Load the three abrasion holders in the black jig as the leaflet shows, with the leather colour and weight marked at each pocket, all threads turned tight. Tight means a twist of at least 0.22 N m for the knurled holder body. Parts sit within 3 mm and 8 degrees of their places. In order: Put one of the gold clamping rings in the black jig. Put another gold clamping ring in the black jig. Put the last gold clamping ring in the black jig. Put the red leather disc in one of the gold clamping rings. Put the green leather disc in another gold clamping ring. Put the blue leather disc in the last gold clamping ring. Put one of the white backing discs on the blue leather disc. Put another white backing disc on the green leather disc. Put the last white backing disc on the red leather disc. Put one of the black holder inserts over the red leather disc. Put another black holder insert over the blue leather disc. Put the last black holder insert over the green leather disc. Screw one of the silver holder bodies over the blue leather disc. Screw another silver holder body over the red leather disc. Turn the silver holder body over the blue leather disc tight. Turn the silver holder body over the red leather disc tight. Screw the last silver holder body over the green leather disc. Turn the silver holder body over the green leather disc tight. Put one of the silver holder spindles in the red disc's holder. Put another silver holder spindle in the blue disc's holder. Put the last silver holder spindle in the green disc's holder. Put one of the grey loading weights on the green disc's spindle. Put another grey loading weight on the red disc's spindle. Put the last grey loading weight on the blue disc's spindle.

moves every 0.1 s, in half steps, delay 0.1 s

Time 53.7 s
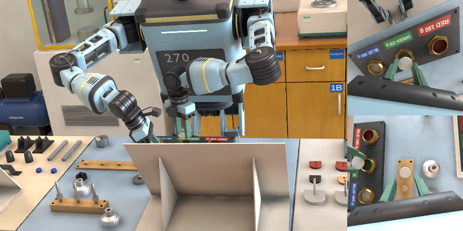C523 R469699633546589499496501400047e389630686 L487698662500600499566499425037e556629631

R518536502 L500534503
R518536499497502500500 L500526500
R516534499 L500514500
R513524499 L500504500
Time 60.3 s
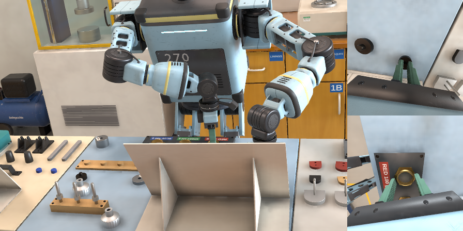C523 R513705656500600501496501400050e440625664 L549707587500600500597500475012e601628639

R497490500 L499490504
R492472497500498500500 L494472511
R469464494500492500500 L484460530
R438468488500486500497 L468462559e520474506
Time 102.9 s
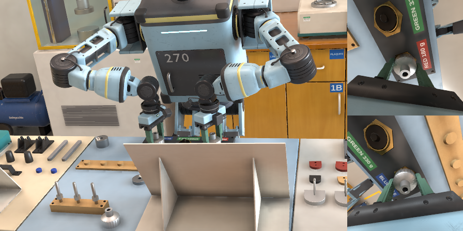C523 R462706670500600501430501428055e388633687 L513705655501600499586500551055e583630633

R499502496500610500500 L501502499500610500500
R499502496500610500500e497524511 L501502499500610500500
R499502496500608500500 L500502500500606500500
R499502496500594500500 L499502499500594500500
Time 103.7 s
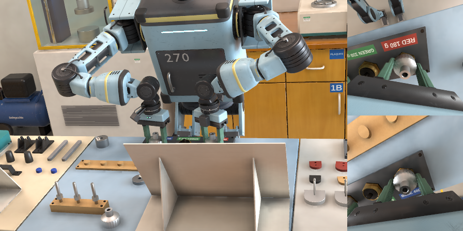C523 R462706670501600500414500552056e388642692 L513705655501600500570499428056e579621631

hold
L500500500
hold
R499500501500502500500 L500500500500502500500
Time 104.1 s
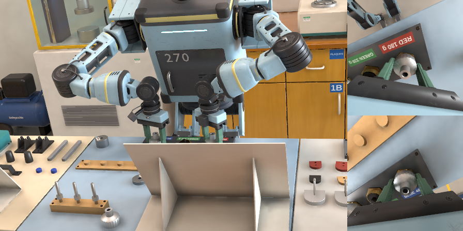C523 R462706670501600501418500557056e388643692 L513705655501600499565499424055e579620631

R500500503500508500500 L500500500500508500500
R500500503500514500500 L499500499500514500500
R500500500500514500500 L500500500500516500500
R500500500500514500500 L500500500499514501500
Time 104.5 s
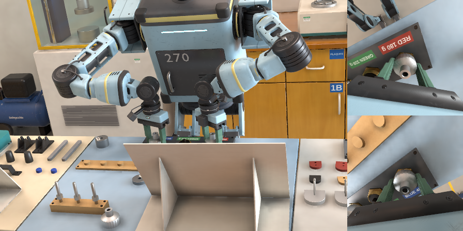C523 R462706670501600501422500562056e388643692 L512705655501600499559499419055e579620631

R499500499500514500500 L501500501500512500500
L500500500500510500500
R500500500500508500500
hold
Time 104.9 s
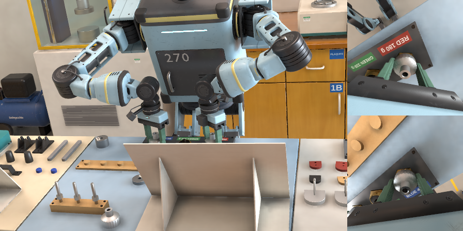C523 R462706670501600501425500566056e388644692 L513705655501600499555499417055e579620631

hold
R500500500500504500513 L500500500500504500513
hold
hold
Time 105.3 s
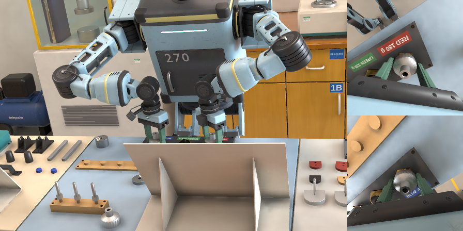C523 R462706670501600501426500567069e388644692 L513705655501600499554499416068e579620631

hold
R500498500 L500496500
R500478500 L500478500
R497456500500496500500e496472490 L501456499500498500500
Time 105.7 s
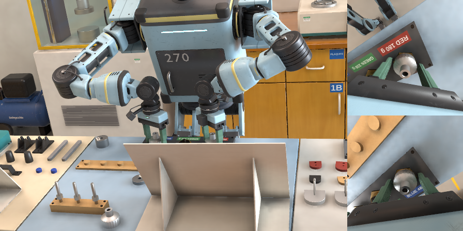C523 R462705670501600501427500568069e388643692 L513703655501600499554499416068e579618631

R489444497499478501500e489458491 L511434497500486500500
R479442496501456501500e482454498 L526426495500472500500
R472452491501442501500e479456507 L541442491500456500500
R470470490500436500500e477466511 L555468488501442499500
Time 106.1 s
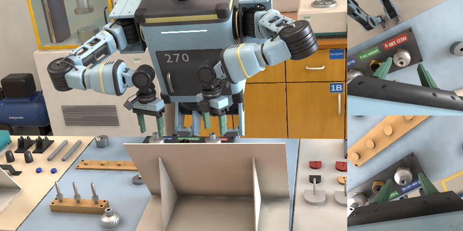C523 R458693669500600501410500544069e384634692 L518689654500600499570499428068e588610633

R469480488500434500500e479472515 L560484487501436499500e570490526
R468486490501434501500e480476517 L557492487500436500500e566494528
R468486490500434500500e483476517 L545494489500448500500
R466492491500434500500 L533498493500464500500
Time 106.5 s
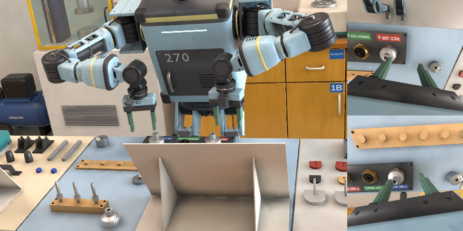C523 R451689667500600501400500495069e380628696 L530687651500600499594500466068e602609638

R466490488500434500500 L517498495499482499500
R468492490500434500500
R468492490500434500500 L500500500
R469494488500432500500 L500500500500500500500
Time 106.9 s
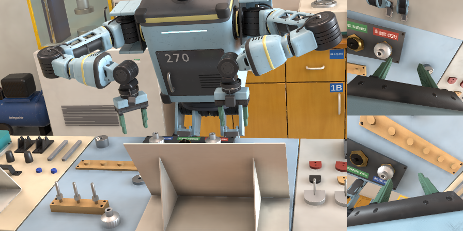C523 R444687664500600500415500448069e375625700 L532686651501600499597499474068e605609639

R469496488500432500500e486482517 L500500500
R468496490500434500500
R468494490500434500500
R468494490500434500500
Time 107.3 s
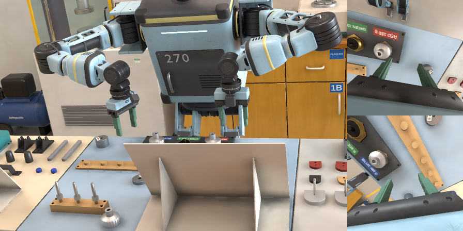C523 R437686662500600500451500413069e372622705 L532686651501600499597499474068e605609639

R468496490500434500500
R468496490500434500500
R468496490500432500500e491488517
R468496490500432500500e491486517
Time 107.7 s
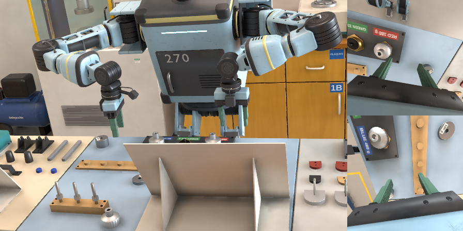C523 R429685660501600500500500400069e370620709 L532686651501600499597499474068e605609639

R469496488500434500500
R468498490500434500500
R468498490500434500500
R468498490500432500500
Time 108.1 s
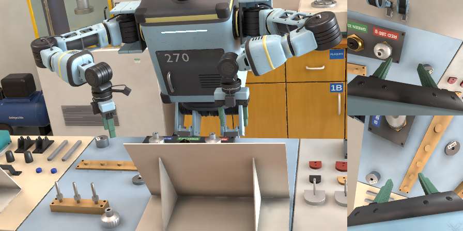C523 R422685658501600500548500412069e368619712 L532686651501600499597499474068e605609639

R468500490500432500500
R468502490500434500500
R469504488501434501500e496492507
R470506490501436501500e497492506
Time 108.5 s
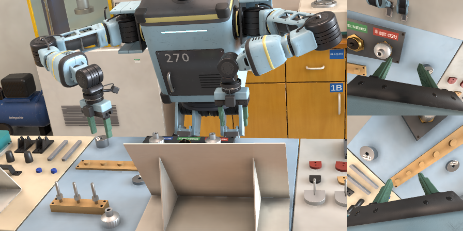C523 R415685655501600501585500447069e367618715 L532686651501600499597499474068e605609639

R476512493500450500500
R482516496500466500500
R492512497500482500500
R499504499
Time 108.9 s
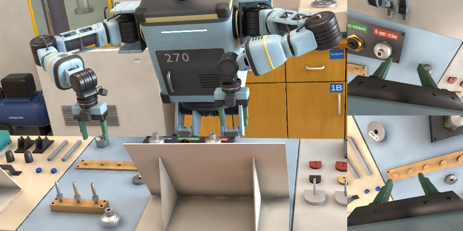C523 R411688654501600501596499473069e367619716 L532686651501600499597499474068e605609640

hold
hold
B500500503
B500499512
B501497525
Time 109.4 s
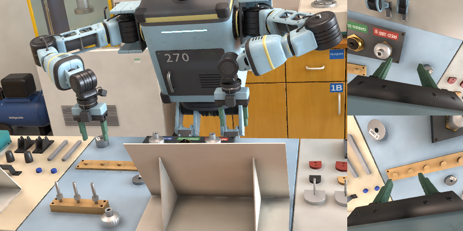C523 R412688653501600501596500473069e367619714 L533686651501600499597499475068e606609641

B503495539
B504493551
B505492560
B505491566
